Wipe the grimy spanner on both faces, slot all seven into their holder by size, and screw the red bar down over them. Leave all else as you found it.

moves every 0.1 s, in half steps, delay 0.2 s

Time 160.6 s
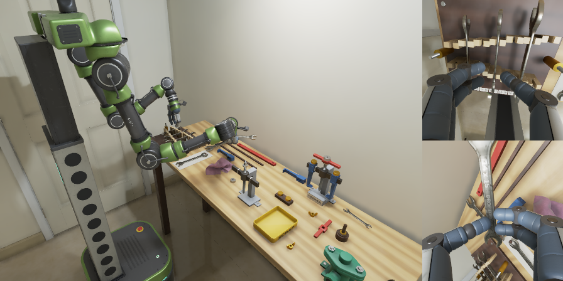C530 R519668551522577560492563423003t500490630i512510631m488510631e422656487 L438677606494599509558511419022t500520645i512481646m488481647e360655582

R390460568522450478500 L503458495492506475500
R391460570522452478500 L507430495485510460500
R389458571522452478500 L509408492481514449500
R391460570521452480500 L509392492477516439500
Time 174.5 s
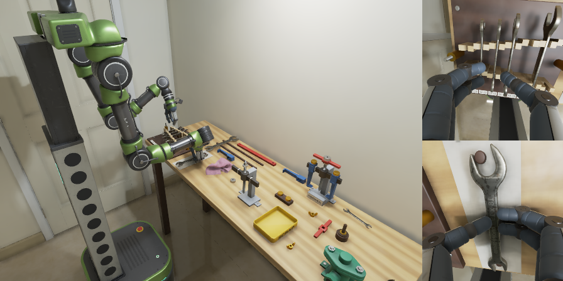C530 R469709559489598518554521419007t500490630i512514631m488514631e412658488 L433677612498599510559509420022t500520645i512482646m488481647e356656582

R498500500
R498498500t500513491i500489495m500490495
R498492500
R498486500
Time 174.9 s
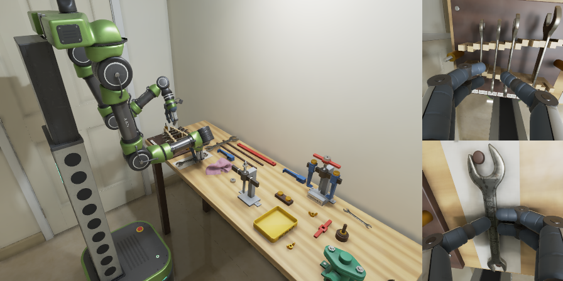C530 R470709559489598518554521418007t500489630i512513630m488512630e412658488 L433677612498599510559510420022t500520645i512482646m488481647e356656582

R498472500
R498456498
R498434498
R496408503502500500500
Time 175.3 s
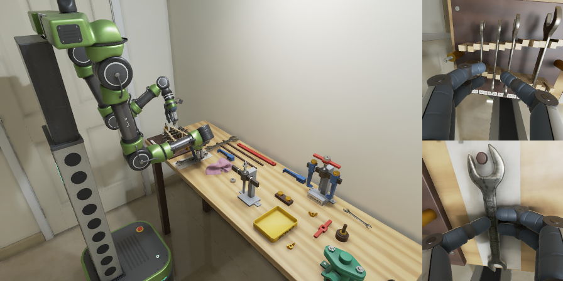C530 R469704559489598518554521419007t500489630i512513631m488513631e412658488 L433677612498599510559509420022t500520645i512482646m488481647e356656582

R494390511510496500500 L499490496497502494500
R488380524524492500500 L500474490493504485500
R483382540538488499500 L501452482489508470500
R477388553551484499500 L501432473484512456500
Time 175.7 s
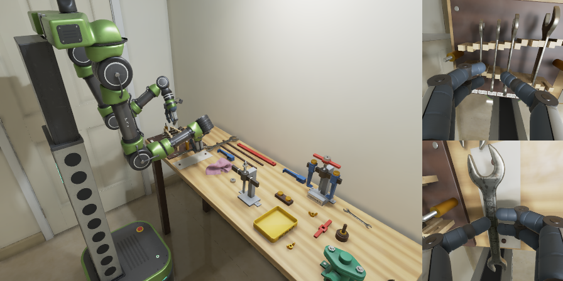C530 R468686562489596526556528422007t500489630i512513631m488513631e413658488 L434674611503600508558505419022t500520645i512482646m488481647e356656582

R474394561559482498500 L502414467480516445500
R473400566563480499500 L504402463477518437500
R473402568565480499500 L505396460474520434500
R474404570565480499500 L507394458472522432500
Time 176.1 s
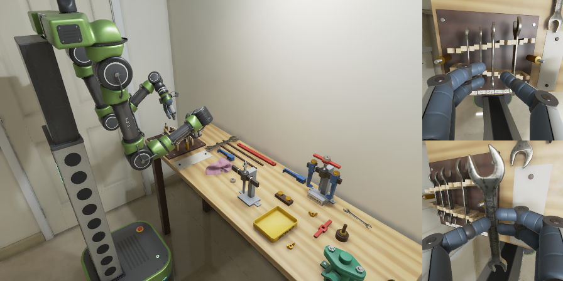C530 R464668573486583555564550442007t500489629i512513631m488513631e414658489 L435660606535594495547478415022t500520645i512482646m488481647e350657580

R473408568563480499500 L507398460472520434500
R475412565561482499500 L507404462474520435500
R478422557553484499500 L506418466478516445500
R482436546543486501500 L505434473482514454500
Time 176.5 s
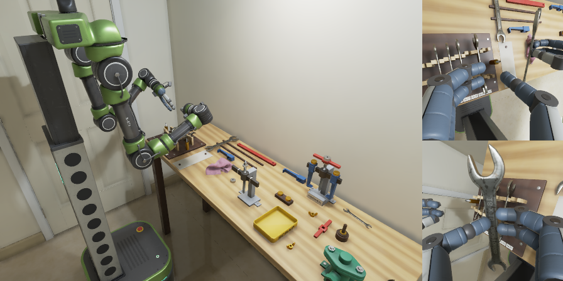C530 R460652585479558579570565470007t500489629i512513631m488513631e415657490 L437643599565572476523451416022t500520645i512482646m488481647e345658577

R487456531531492501500 L503456481489508470500
R493476516 L502476489493504483500
hold
hold
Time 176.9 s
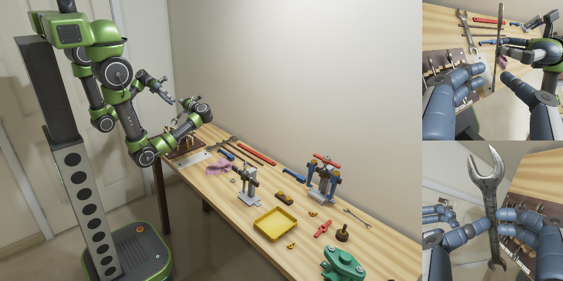C530 R458645591475545586571569485007t500489629i512513631m488513631e417657492 L438635596574559468511442419022t500520645i512482646m488481647e343658576

L498498498
hold
L500500498
L509510492
L518522485502502500500
L530536474
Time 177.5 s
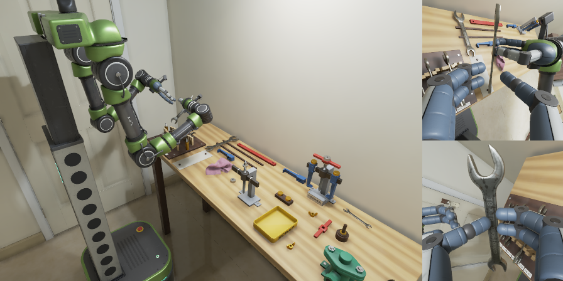C530 R458645591475544586571569485007t500489629i512513631m488513631e417657492 L439635595575558468510442419022t500520645i512482646m488481647e343658575

L539544471
L543544470
L542540474
L537532479
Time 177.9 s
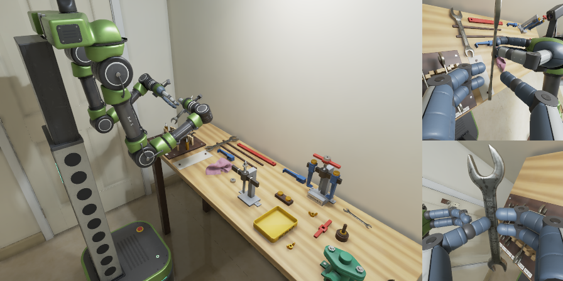C530 R458645591475544586571569485007t500489629i512513631m488513631e417657492 L445642591575558467509442419022t500520645i512482646m488481647e342658574

L532526484
L521516490
L509508494
hold
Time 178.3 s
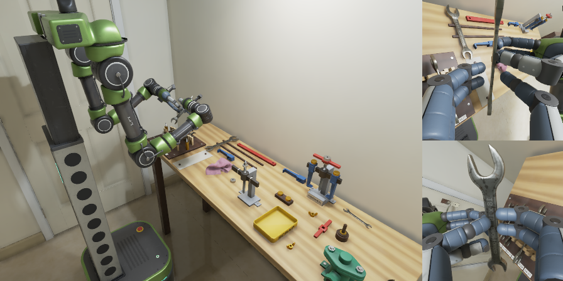C530 R458645591475544586571569485007t500489629i512513631m488513631e417657492 L451647588575558467509442419022t500520645i512482646m488481647e343658574

hold
hold
Lt500496500i500504500m500505500
hold
L500500498t500496500i500504500m500505500
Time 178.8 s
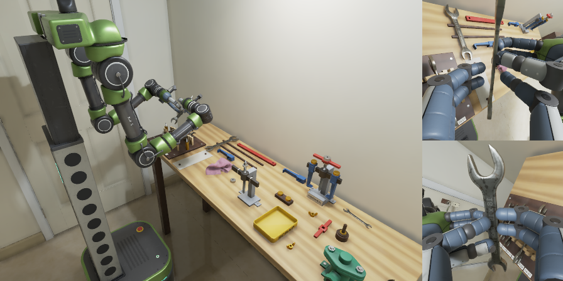C530 R458645591475544586571569485007t500489629i512513631m488513631e417657492 L451647588575558467509442419018t500518645i512483646m488483647e343658574

Lt500496500i500504500m500505500
Lt500496500i500504500m500505500
Lt500496500i500504500m500505500
Lt500496500i500504500m500505500
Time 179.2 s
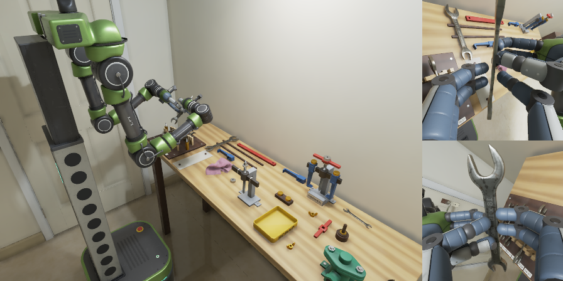C530 R458645591475544586571569485007t500489629i512513631m488513631e417657492 L452648588575558467509442419008t500513645i512488646m488489647e343658574

Lt500496500i500504500m500505500
Lt500496500i500505500m500505500
Lt500501500i500505500m500500499
Lt500494497i500504498m500506497
Lt500481490i500513493m500515492
Lt500471482i500521488m500523488
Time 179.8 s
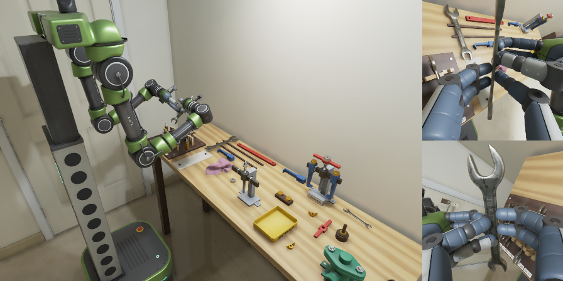C530 R458645591475544586571569485007t500489630i512513631m488513631e417657492 L452648588575558467509442419001t500510645i512492647m488492646e343658574

Lt500470480i500523486m500525486
Rt500514490i500490495 Lt500471481i500523487
Lt500472482
hold
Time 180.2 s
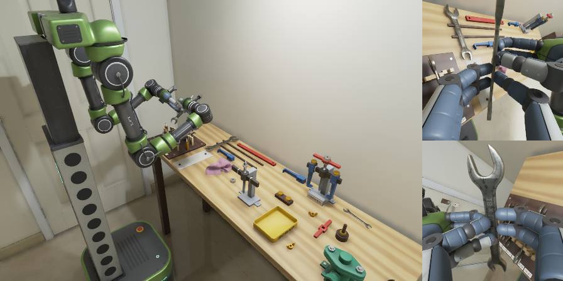C530 R458645591475544586571569485006t500489630i512512631m488512631e417657492 L452648588575558467509442419000t500508644i512493646m488493646e343658574

hold
Rt500507495i500495498m500495498
Rt500501500i500499500m500499500 L497496496
Rt500498500i500502500m500502500
Rt500497500i500503500m500503500
R498498498t500496500i500505500m500505500 L498498498
R497496496t500491500i500508500m500508500
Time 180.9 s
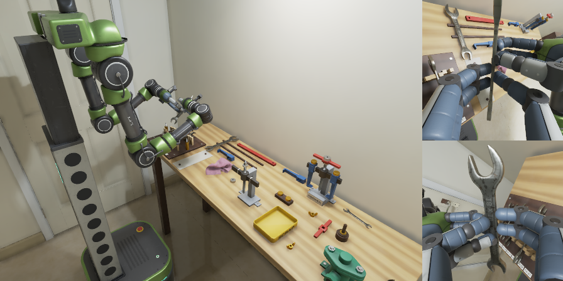C530 R458645591475544586571569485009t500487630i512513631m488513631e417657492 L452647588575558467509442419000t500508644i512493646m488493646e343658574

R500490486i500506500m500506500
R502482475
R503474461500498498500
R502468455 L498500498502500502500
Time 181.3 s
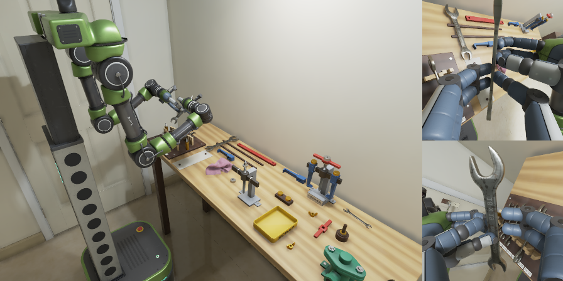C530 R459644589475544586571569485024t500479630i512520631m488520631e417657491 L452648588575558467509442419000t500508644i512493646m488493646e343658574

R504468455 L494508503504498509500
R502474463500500500500 L489518508508494521500
R502484475 L484532513513490536500
L480544516519486547500
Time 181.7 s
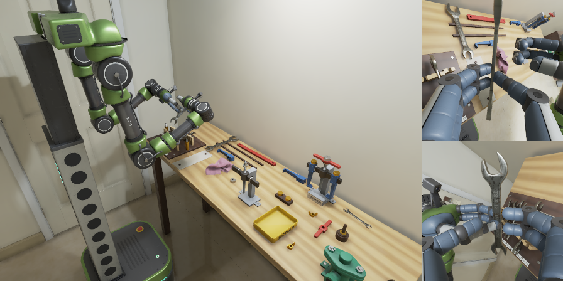C530 R459639582475545586572568485025t500478630i512521631m488521631e417657490 L451649588572562469513444418000t500508644i512493646m488493646e343658575

L479554520520484557500
R498498498 L477558520523482563500t500473483i500524486
L478560522524482565500
L478560522524482565500
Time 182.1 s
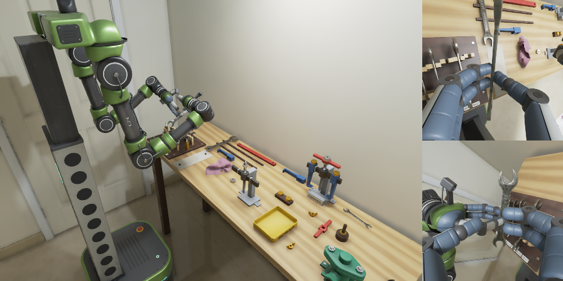C530 R460638580475545586571568485025t500478630i512521631m488521631e416657490 L448659592551584483535462414000t500508644i512493646m488493646e347658577

L478564522524482565500
L478568522523482563500
L481580520520482557500
L482590515519486549500
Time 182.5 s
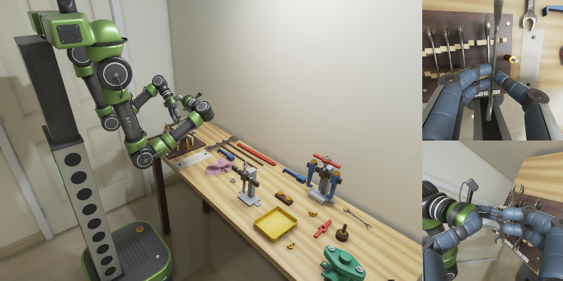C530 R460638580475545586571568485025t500478630i512521631m488521631e416657490 L443672597512599502555495416000t500508644i512493646m488493646e355656579

L488586510512490532500
L492570503
L496544501
hold
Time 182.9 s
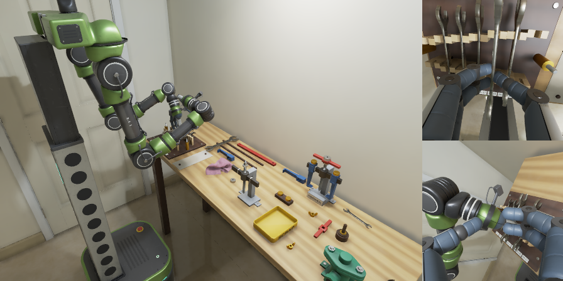C530 R460638580475545586571568485025t500478630i512521631m488521631e416657490 L441685599493599508559511420000t500508644i512493646m488493646e358656579

hold
hold
hold
L500512500500502500500
L500526500500504498500
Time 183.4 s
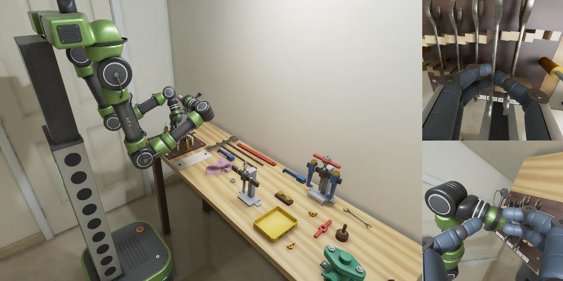C530 R460638580475545586571568485025t500478630i512521631m488521631e416657490 L441688599493599508559511420000t500508644i512493646m488493646e357656579

L498536500
L498534498
L498522498
hold
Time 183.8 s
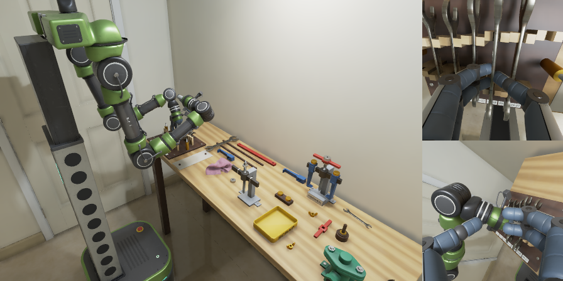C530 R460638580475545586571568485025t500478630i512521631m488521631e416657490 L441693599494599508557510419000t500508644i512493646m488493646e356656578

hold
hold
hold
hold
hold
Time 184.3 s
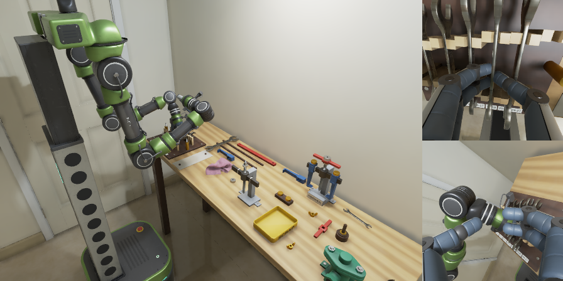C530 R460638580475545586571568485025t500478630i512521631m488521631e416657490 L441694599494599508558510419000t500508644i512493646m488493646e355656578

Lt500474484i500525485m500525486
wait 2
L498496500t500486493i500513494m500513494
L498494500t500499500i500501500m500501500
Lt500501500i500499500m500499500
Lt500502500i500498500m500497500
Lt500503499i500497499m500497499
L498496498t500505500i500494500m500493500
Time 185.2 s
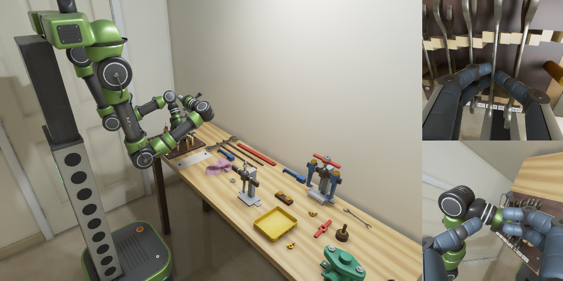C530 R460638580475545586571568485025t500478630i512521631m488521631e416657490 L441694599494599508558510419004t500511644i512490647m488490647e355656578

L498480498t500506501m500494500
L498458498t500504501
L498428502502500498500
L498408511505502491500i500499500
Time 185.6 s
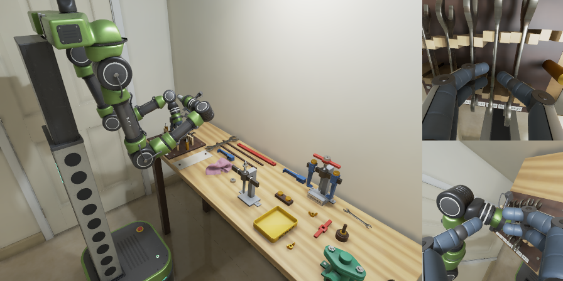C530 R460638580475545586571568485025t500478630i512521631m488521631e416657490 L441690599495599508558510419015t500516645i512485647m488485646e356656578

L495396527511506480500
L490392546516510465500
L487396563522514451500
L485402574526516443500
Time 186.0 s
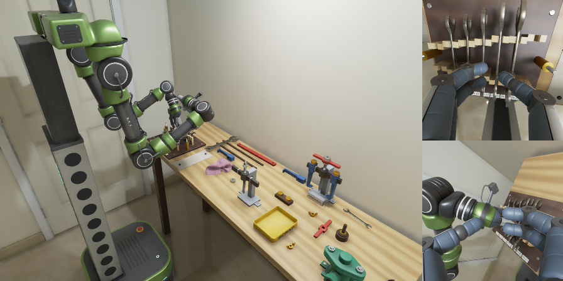C530 R460638580475544586571569485025t500478630i512521631m488521631e416657490 L441672604509599515556507417015t500517645i512484647m488484646e357656579

L486406582528518438500
L486410584529518436500
L486414582530516438500
L487422575526514443500
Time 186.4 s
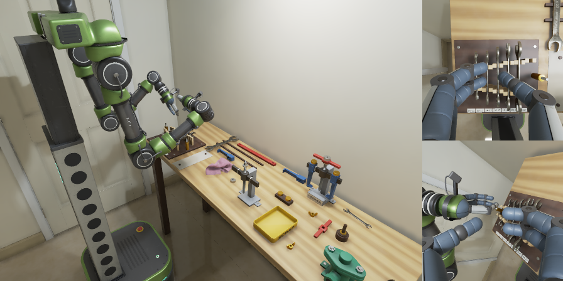C530 R459638580475544586571568485025t500478630i512521631m488521631e416657490 L440656618545585526548501412015t500517645i512484647m488484646e349657578

L491436563522512453500
L494452548518510462500
L495472527512506478500
L496486511
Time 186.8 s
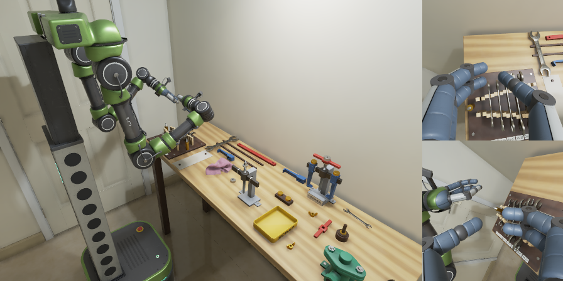C530 R459638580475545586571568485025t500478630i512521631m488521631e417657490 L439646628566568531542500409016t500517645i512484647m488484646e344658577

hold
hold
hold
hold
hold
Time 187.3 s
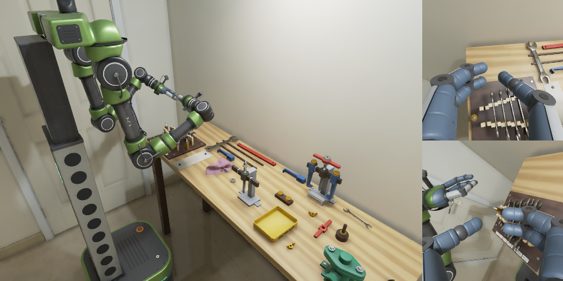C530 R459638580475545586571568485025t500478630i512521631m488521631e417657490 L439644630570564532541500409016t500517645i512484647m488484646e344658576

hold
L500502498
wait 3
B500499500
B503491500
L498498498 B507478500
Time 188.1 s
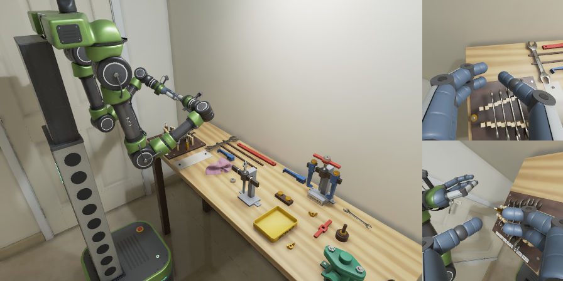C530 R460638580475545586571568485025t500478630i512521631m488521631e417657490 L439645630570564532541500409016t500517645i512484647m488484646e343658576

L503498495500500500500 B512463500
B516453500
B517448500
B516452500
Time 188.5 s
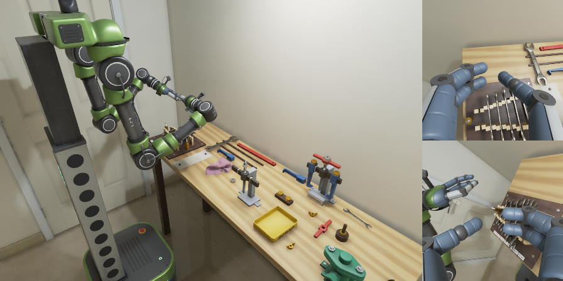C530 R467638575475545586572568485025t500478630i512521631m488521631e428657482 L447645624570564532541500409016t500517645i512484647m488484646e355658568

B512462500
B507478500
hold
hold
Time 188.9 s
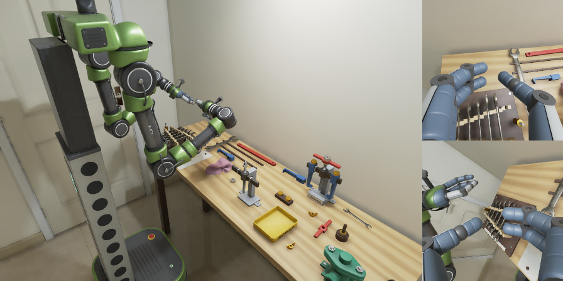C530 R487638561475544586571569486025t500478630i512521631m488521631e442657471 L466645610569564532541501409016t500517645i512484647m488484646e369658558

R491498506
hold
hold
hold
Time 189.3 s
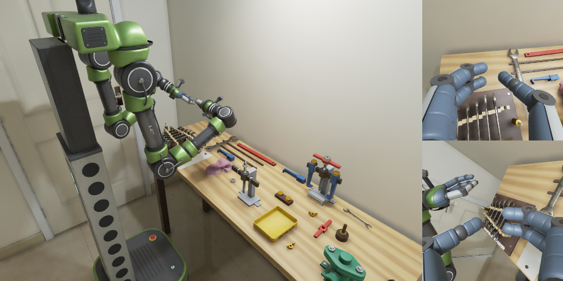C530 R483637563475545586572568485025t500478630i512521631m488521631e442657472 L463645612570564532542500409016t500517645i512484647m488484646e369658558

hold
hold
hold
hold
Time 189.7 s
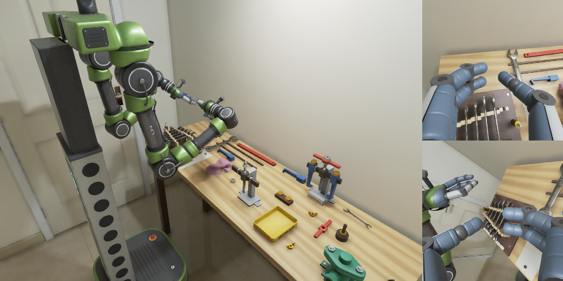C530 R486638562475544586571569485025t500478630i512521631m488521631e442657472 L465645611570564532541500409016t500517645i512484647m488484646e369658558

hold
hold
R508516509492502499500t500498500i500502500m500502500
R516534524482506499500t500497500i500503500m500503500
